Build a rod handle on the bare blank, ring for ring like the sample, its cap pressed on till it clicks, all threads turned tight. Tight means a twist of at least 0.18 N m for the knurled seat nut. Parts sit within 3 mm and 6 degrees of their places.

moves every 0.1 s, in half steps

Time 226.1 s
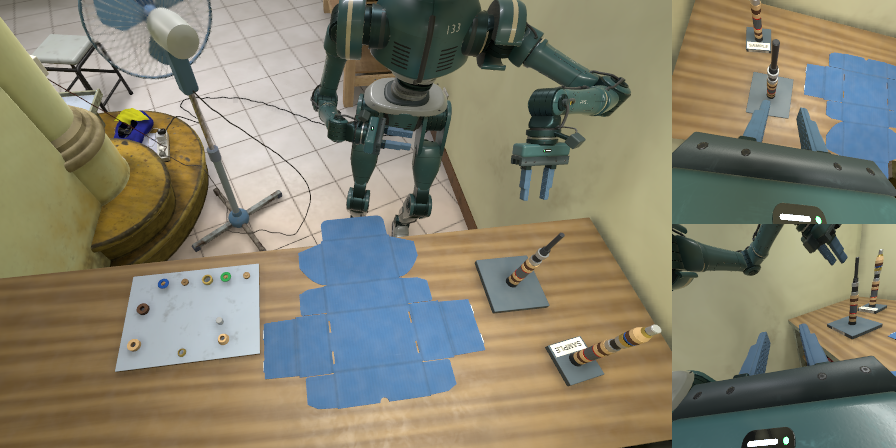C557 R559685443598500479479500402042e494713523 L622669378504578437400500494039e682650449

R500466500e503456505 L500466500e501460502
R500480500e503466505 L500480500e503470503
hold
hold
L500500500
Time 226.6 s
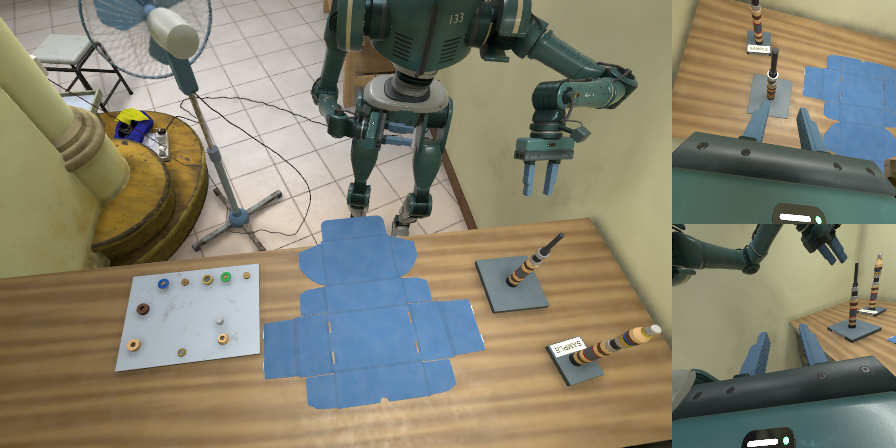C557 R559682443598500479479500402042e495707524 L623665378504578437400500494039e682644449

hold
hold
B503499497
B508496488
B516492477
B524487465
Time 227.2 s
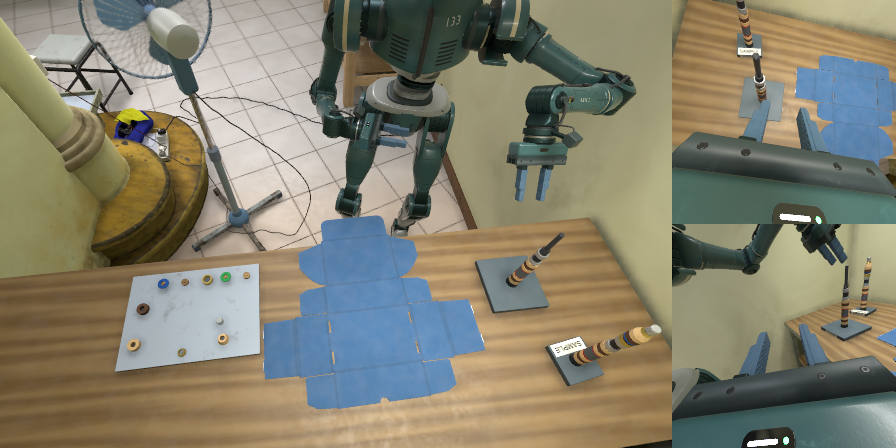C557 R554681439597500474474500403042e493707523 L614665372501577437400500498039e678644443

B532483454
B538480444
B544477436
B548474430
B551471424
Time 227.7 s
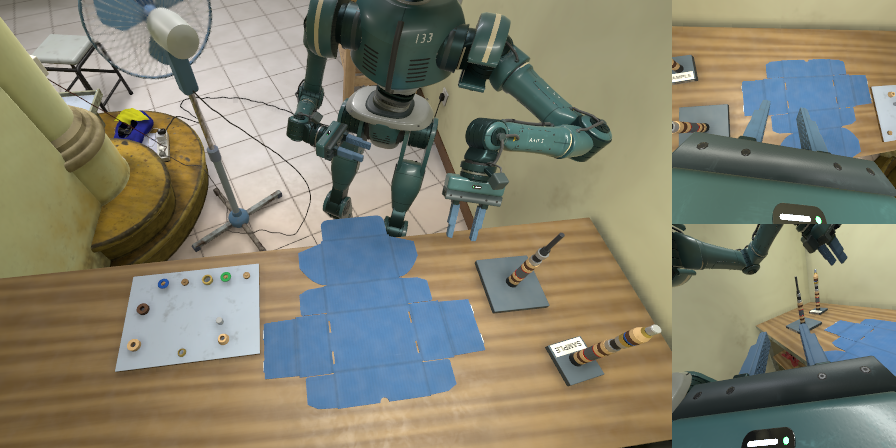C557 R521681425589500453453500411042e482707520 L565665346487578438402500520039e646644403

B553469421
B554469419
B553470420
B552471422
B549472427
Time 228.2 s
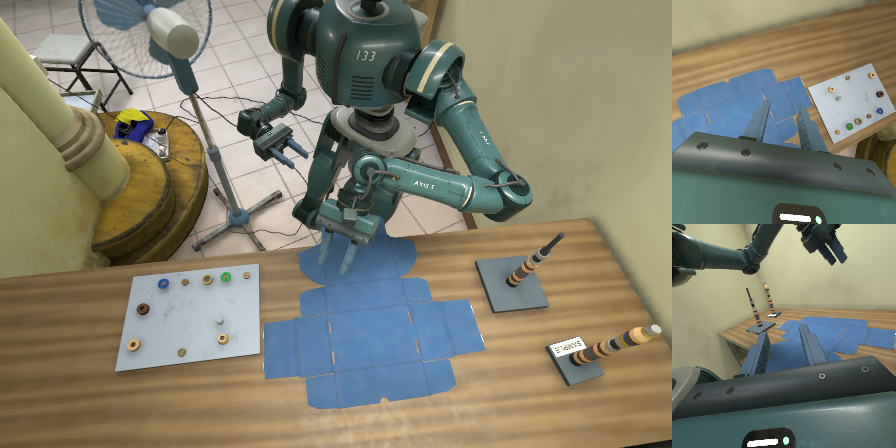C557 R475682418571500430430500429042e465707521 L494665329470578445412500548039e589644361

B546474432
B541477438
B536481447
B529485457
B521489469
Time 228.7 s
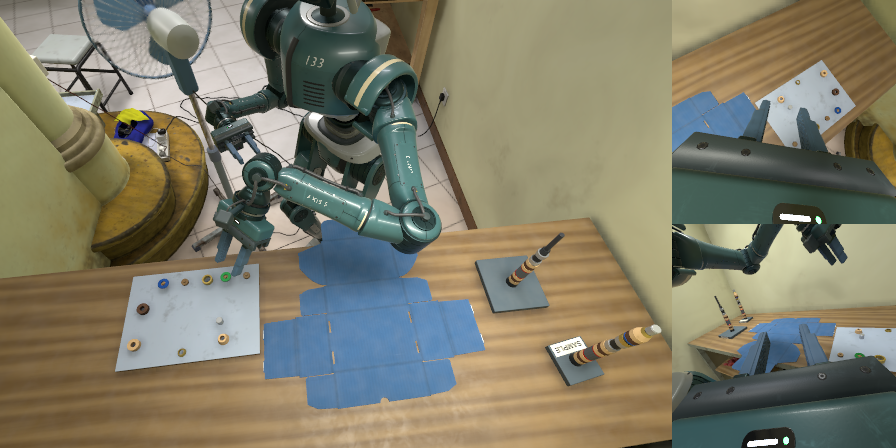C557 R444682421556500417417500444042e454707524 L445665330460578452423501564039e540644341

B513493480
hold
hold
hold
L494514506 B501500499
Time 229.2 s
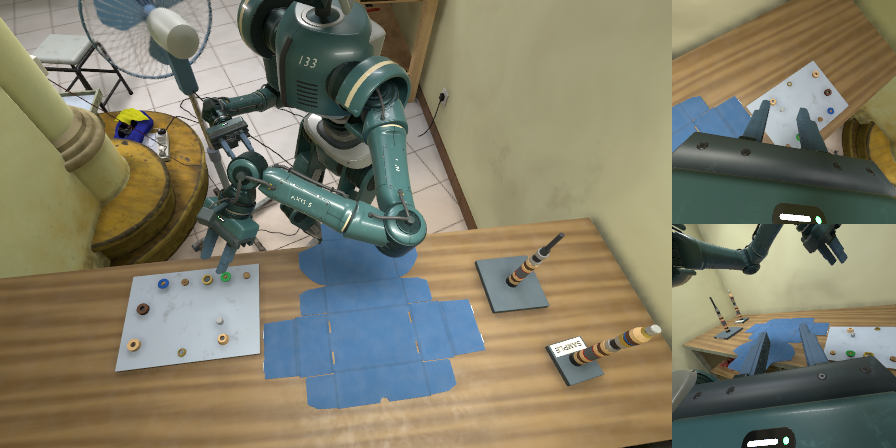C557 R441681422554500416416500446042e452707525 L440665331459577452425500566039e533644339

L482532512502500499500
L468556520506498494500
L463574528511494491500
L458588535516492488500
L454594537522492486500
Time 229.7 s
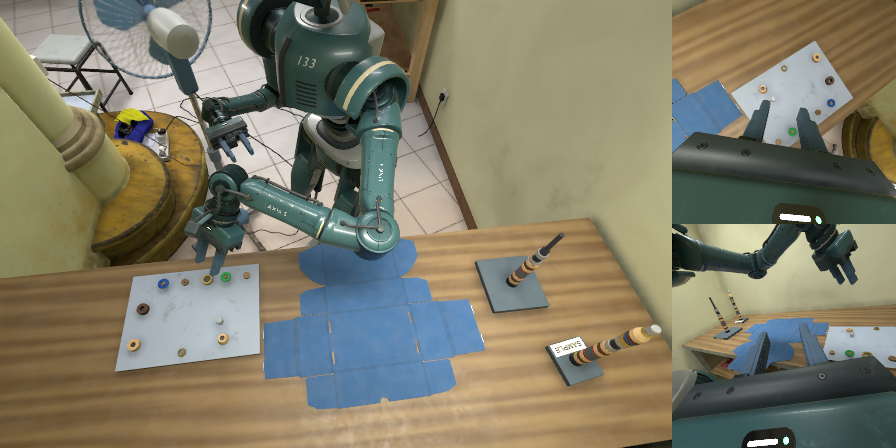C557 R441681422554500416416500446042e452707525 L430683338466585459422500563039e522650340

L453598538525492484500
L455598539527490483500
L458598540529490482500
L460596539530488481500
L463596537529488479500
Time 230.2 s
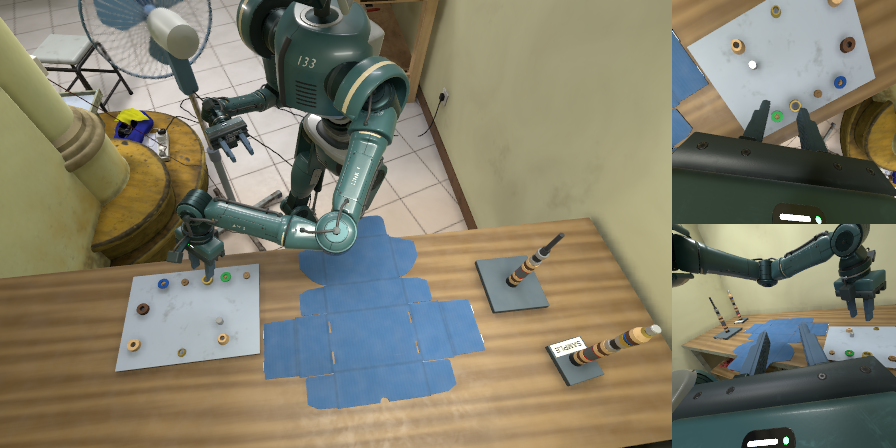C557 R441681421554500416416500446042e452707525 L419709348485597480416498554039e503660347

L467594535528490480500
L473592529527490483500
L477586524525490484500
L486566517516494488500
L493544508507496496500
